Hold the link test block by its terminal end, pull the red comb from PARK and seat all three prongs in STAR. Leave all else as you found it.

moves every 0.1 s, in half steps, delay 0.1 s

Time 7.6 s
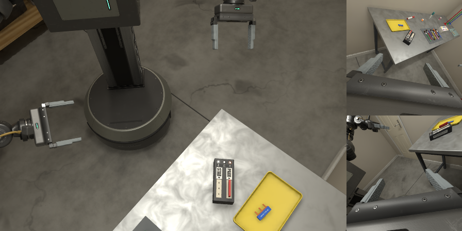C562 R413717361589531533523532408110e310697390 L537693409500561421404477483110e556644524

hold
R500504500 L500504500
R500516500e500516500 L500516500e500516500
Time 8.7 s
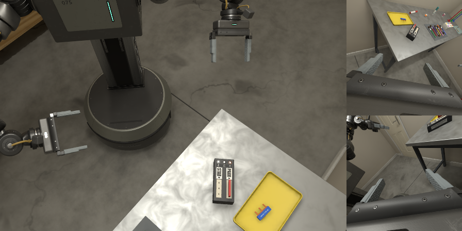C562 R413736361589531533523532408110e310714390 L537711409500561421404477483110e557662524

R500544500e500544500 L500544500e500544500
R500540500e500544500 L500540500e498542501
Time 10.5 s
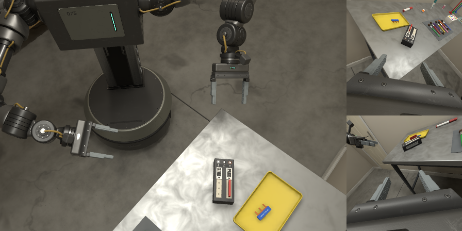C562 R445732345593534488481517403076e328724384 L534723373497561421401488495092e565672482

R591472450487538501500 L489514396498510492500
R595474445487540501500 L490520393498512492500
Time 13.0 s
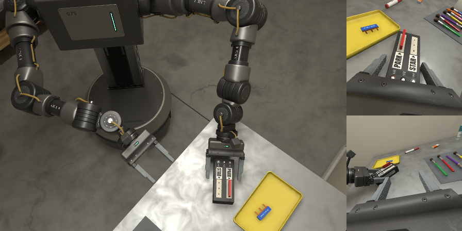C562 R481729322572528437434500425076e370720385 L529752322493560420400500509092e547675429

L498500501500500500460
L500498500500500500460
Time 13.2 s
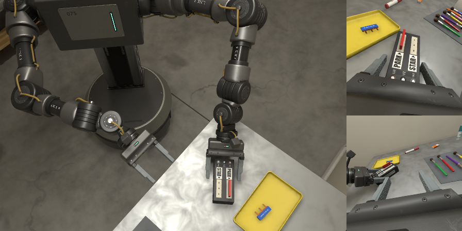C562 R481729322572528437434500425076e370720385 L529752322493560420400500509075e547675429

L500498500500500500460
L500498500500500500460
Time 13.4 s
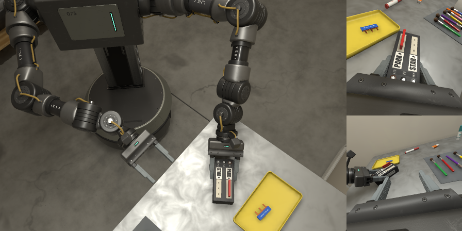C562 R481729322572528437434500425076e370720385 L529752322493560420400500509065e547675429

L498498501500500500490
L492498502500504500490
L476498502500512500490
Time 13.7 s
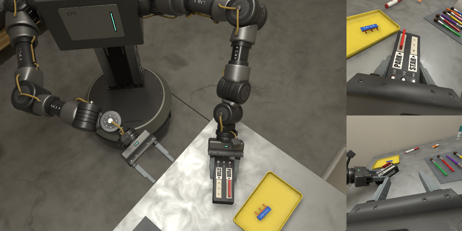C562 R481729322572528437434500425076e370720385 L528752322492560421400500510065e547675429

L456498504500522500500
L439498507500528500500
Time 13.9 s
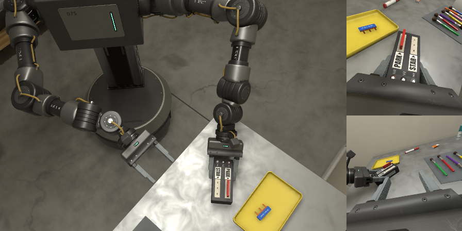C562 R481729322572528437434500425076e370720385 L526752323489560421401500514065e547675429

L433498508500532500500
L432498506500534500500
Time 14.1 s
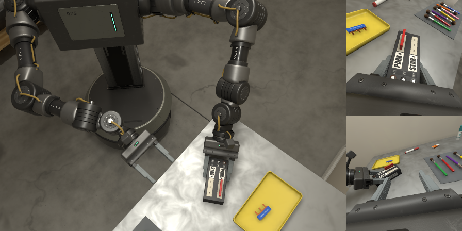C562 R481729322572528437434500425076e370720385 L518752324478560423404500527065e546675428

L432498506500534500500
L432498506500534500500
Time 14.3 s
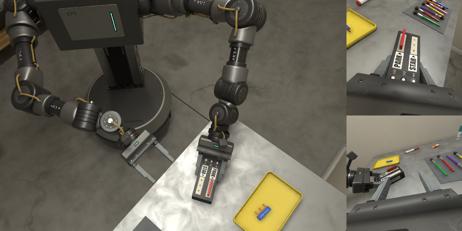C562 R481729322572528437434500425076e370720385 L511752324469560426408500539065e545675427

L431498507500534500500
L431498507500534500500
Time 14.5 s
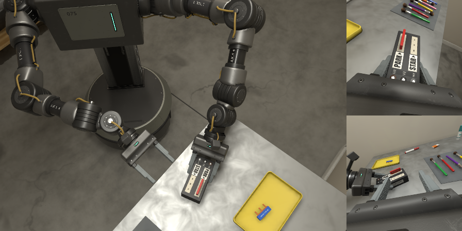C562 R481729322572528437434500425076e370720385 L504752325461560431413500550065e544675425

L437498506500530500500
L447498505500526500500
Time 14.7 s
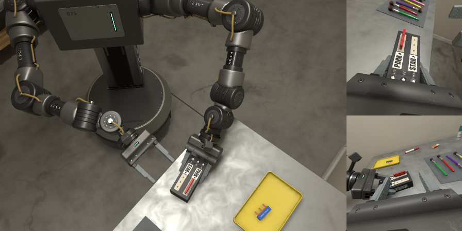C562 R481729322572528437434500425076e370720385 L497752325453560435419500559065e542676423

L463498503500518500500
L480498502500510500500
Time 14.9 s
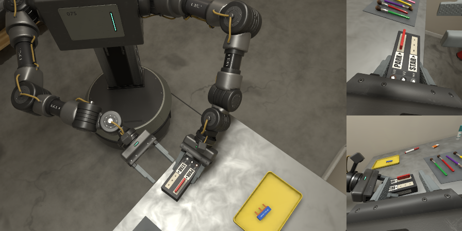C562 R481729322572528437434500425076e370720385 L494752326449560438423500564065e541676422

hold
L498498501
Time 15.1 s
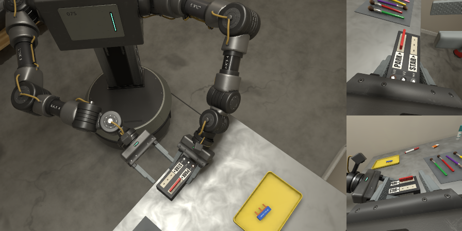C562 R481729322572528437434500425076e370720385 L492752326448560440425500566065e540676421

hold
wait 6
R515518487
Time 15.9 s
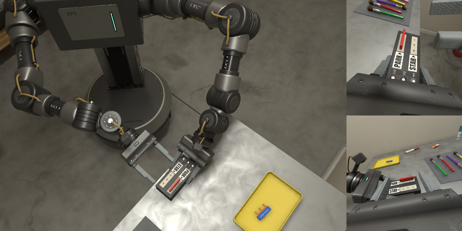C562 R481729322572528437434500425076e370720385 L492752326448560440425500566065e540676421

R531536473
R539550468
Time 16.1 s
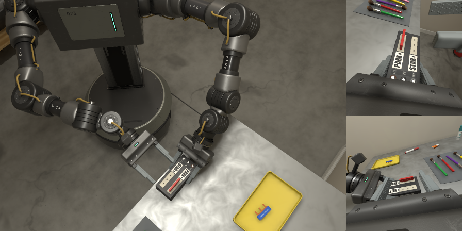C562 R484733320572528437434500425076e375721386 L492751326448561440425500566065e540676421

R534548471 L501498502
R525542479
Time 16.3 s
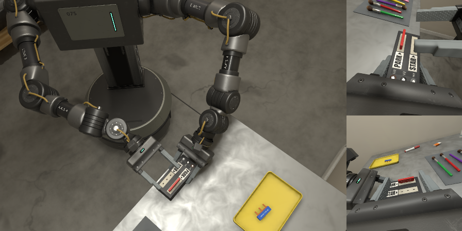C562 R488738316572528437434500425076e380722388 L492752326448560440425500566065e540676421

R515530487
R508516493
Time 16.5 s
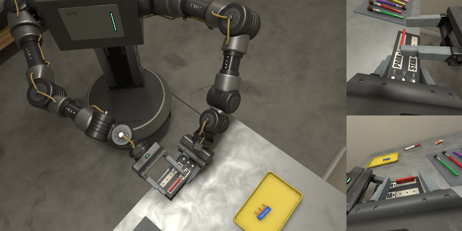C562 R490740315572528437434500425076e384723390 L492752326448560440425500566065e540676421

hold
hold
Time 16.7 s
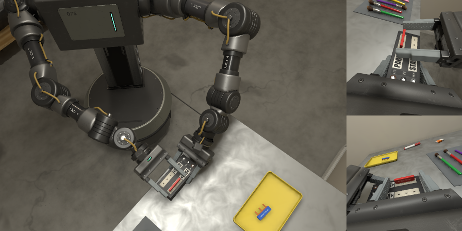C562 R490742314572528437434500425076e385723390 L492752326448560440424500566065e540676421

R498498501500498500500
hold
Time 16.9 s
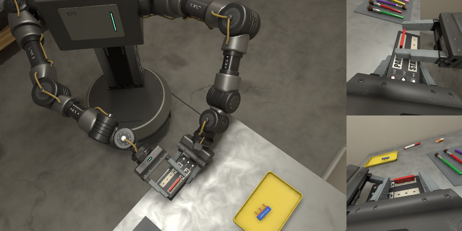C562 R490742315573528437435500424076e385723390 L492752326448560440424500566065e540676421

hold
hold
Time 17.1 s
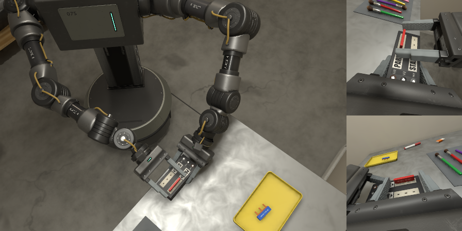C562 R490742314573528438435500424076e385723390 L492752326448560440424500566065e540676421

R501498502500500500460
R501498502500500500460
R500500500500500500460
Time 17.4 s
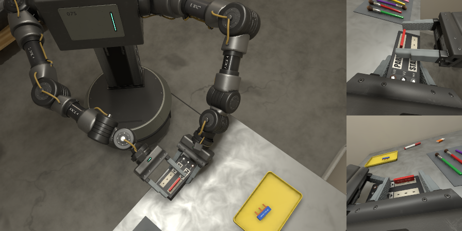C562 R490742315573528438435500424062e385723390 L492752326448560440424500566065e540676421

R498500501500500500460
R498500501500500500460
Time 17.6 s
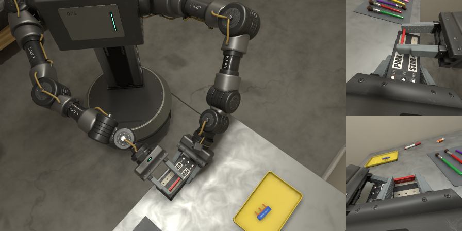C562 R491742315573528438435500424051e385723390 L492752326448560440425500566065e540676421

R498500501500500500490
R500500500500500500490
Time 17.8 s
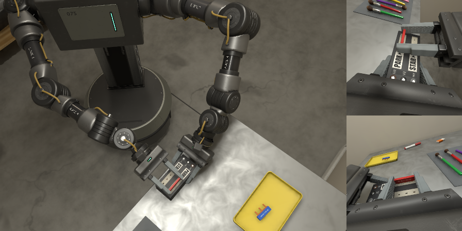C562 R490742315573528438435500424051e385723390 L492752326448560440425500566065e540676421

R500500500500500500490
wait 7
R500498500 L500508500503500498500
L501518502505500497500
R500492500 L501524502508500493500
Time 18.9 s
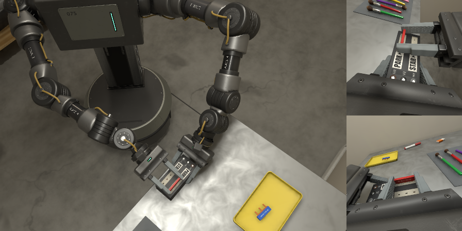C562 R490742314573528437435500424051e385723390 L492752326448560440425500566065e540676421

R500484500 L502530503
R500478500499500498500
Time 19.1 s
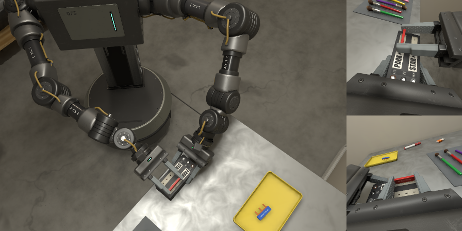C562 R490742314572529437435500424051e385723390 L492752326448561440425500566065e540676421

R503470501
R503466501
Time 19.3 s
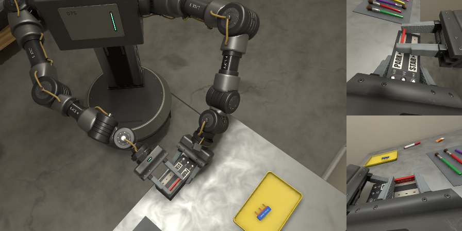C562 R490741314572529437434500425051e385722390 L492752326448561440425501566065e540676421

R503466501
hold
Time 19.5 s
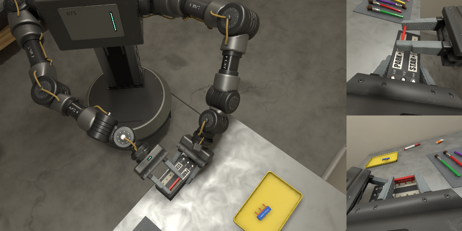C562 R490737315573527437435500424051e385720389 L492752326448562441425500566065e539676420

R500502496
hold
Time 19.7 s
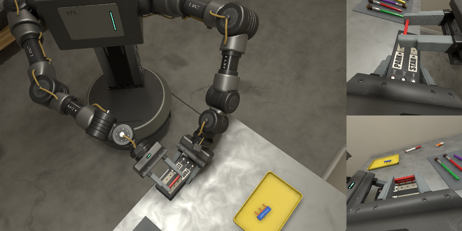C562 R490736315573527437435500424051e385720389 L492752326448562441425500566065e539676420

hold
hold
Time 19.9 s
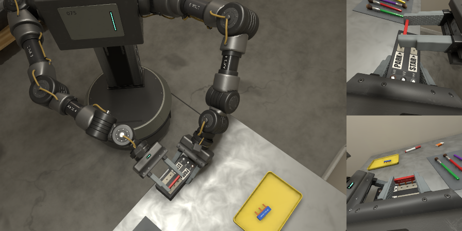C562 R490736315573527437435500424051e384720389 L492752326448562441425500566065e539676420

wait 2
R503504494
hold
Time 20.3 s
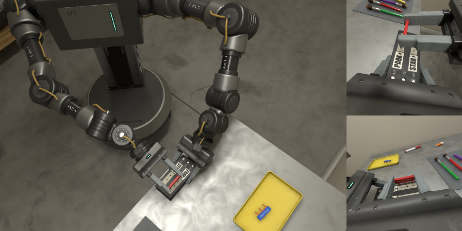C562 R490736315573527437435500424051e385720389 L492752326448562441425500566065e539676420

hold
hold
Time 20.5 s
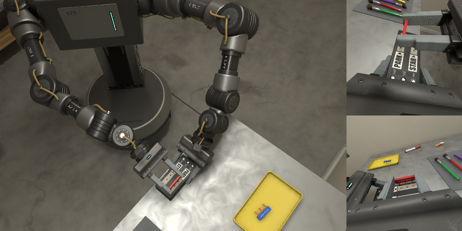C562 R491736315573527437435500424051e385720390 L492752326449562441425500566065e539676420

R490504506 L501522502
R477504516 L501514502503500498500
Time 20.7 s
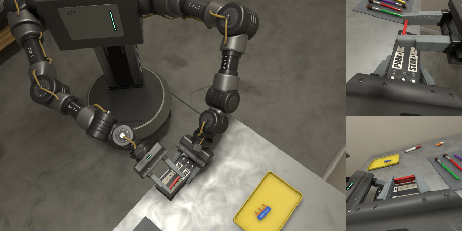C562 R489737316573527437435500424051e384721389 L492752326449562441425500566065e539676420

R469508522 L501510502
R471508521 L501508502
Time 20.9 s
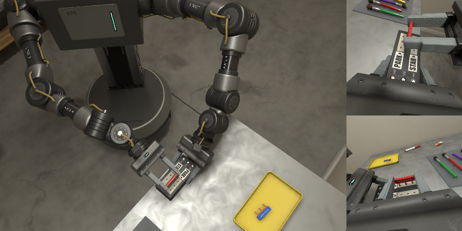C562 R486737318573527437435500424051e378723387 L492752326449562441425500566065e540675421

R483508514 L501506502
R492506507
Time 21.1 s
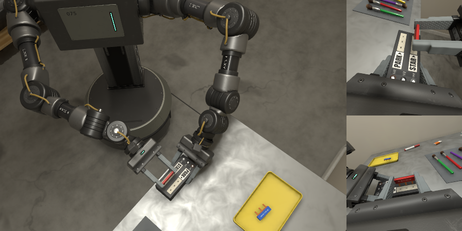C562 R484738319573527437435500424051e375724386 L492752326449562441425500566065e540675421

hold
hold
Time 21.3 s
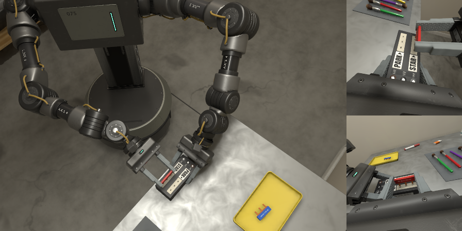C562 R484738319573527437435500424051e374724386 L492752326449562441425500566065e539675421

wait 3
R501498502
R499498503
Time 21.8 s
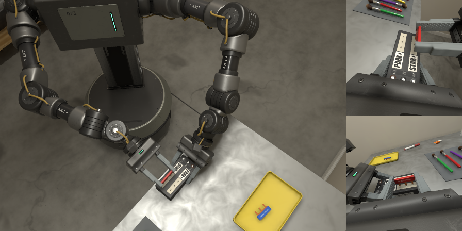C562 R484738320573527437435500424051e374724386 L492752326449562441425500566065e539675421

hold
hold
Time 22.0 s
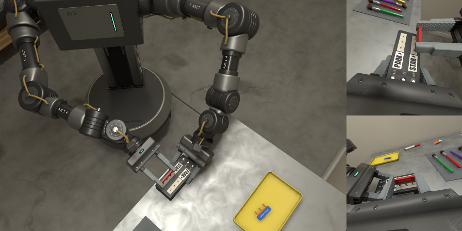C562 R484738320573527437435500424051e374724386 L492752326449562441425500566065e539675421

hold
R501502497
R501506497
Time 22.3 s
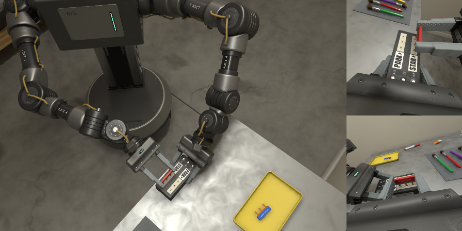C562 R484738320573527437435500424051e374724386 L492752326449562441425500566065e539675421

R500508500
R500510500 L501506502502500499500
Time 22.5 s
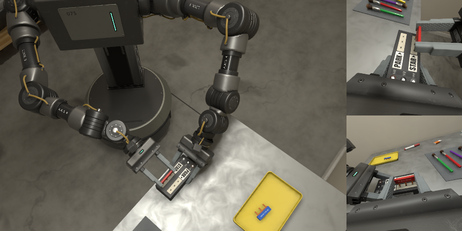C562 R484739320573527437435500424051e374725386 L492752326449562441425500566065e539675421

R500514500
R500518500
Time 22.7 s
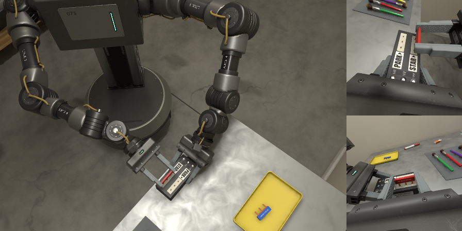C562 R484739320573527437435500424051e374725386 L492752326449562441424500566065e539675421

R499526498
R499532498
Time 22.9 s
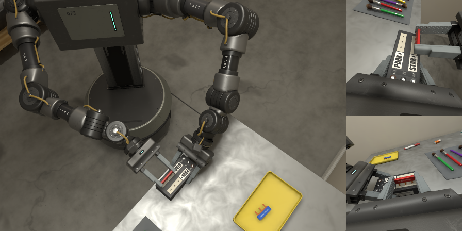C562 R484740320573526437435500424051e374726387 L492752326449562441424500565065e539675421

R499532498
R501536497
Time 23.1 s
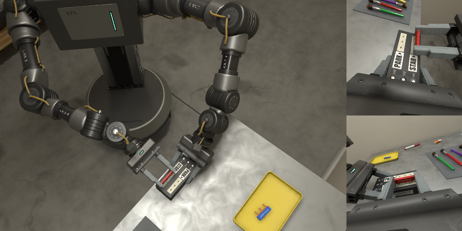C562 R484741320574525437435500424051e374727387 L492752326449562441424500565065e539675420

hold
L500506500
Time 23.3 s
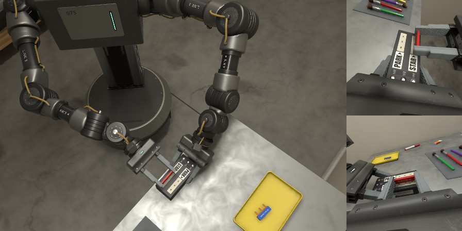C562 R484742320574525437435500424051e374728387 L492752326449562441424500565065e539675420

R500520496 L500504500
R500510496
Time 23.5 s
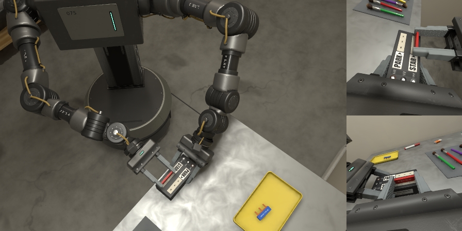C562 R484742320574525437435500424051e374728387 L492752326449562441424500565065e539675421

R500504496
R501498497
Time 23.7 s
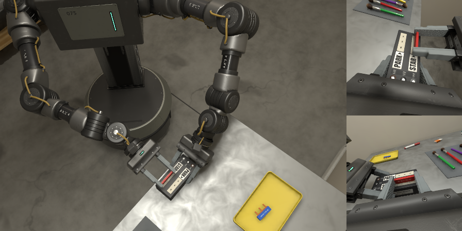C562 R484742320573527437435500424051e374727387 L492752326449562441424500565065e539675421

hold
hold
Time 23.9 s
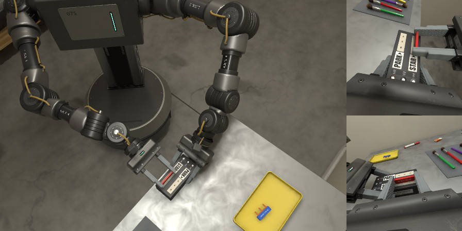C562 R485742320573528437435500424051e374726387 L492752326449562441424500565065e540675421

R499496498
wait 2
R500500500500500500500
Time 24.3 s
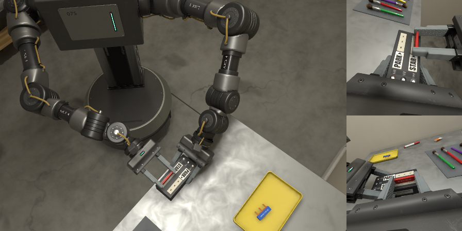C562 R484742320573528437435500424051e374726387 L492752326449562441424500565065e539675421

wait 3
R500500500500500500525
hold
hold
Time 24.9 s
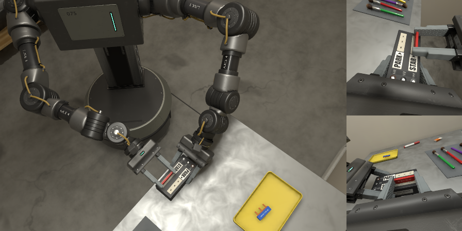C562 R484742320573528437435500424059e374726387 L492752326449562441424500566065e539675421

hold
hold
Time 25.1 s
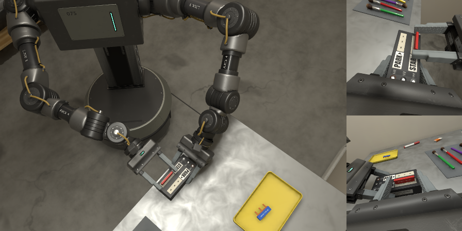C562 R484742320573528437435500424076e374726387 L492752326449562441425500566065e540675421

hold
R497494502 L500502500
